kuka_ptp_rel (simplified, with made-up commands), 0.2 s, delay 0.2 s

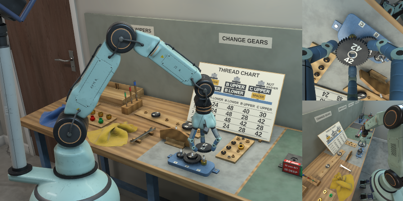R joints 69 26 104 9 48 -148, 170 -453 106, 0 1 -100, 28 96 1, 60, tips 0 -39 147, 33 19 146, -33 19 147. Torso joints 287. Base. Camera -1067 -644 863, 87 28 -40, 27 -96 -7

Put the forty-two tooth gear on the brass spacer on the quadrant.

PTP_REL {A1 -0.19, A2 1.36, A3 0.34, A4 0.28, A5 -1.70, A6 -0.20}
GRIP(45.7)
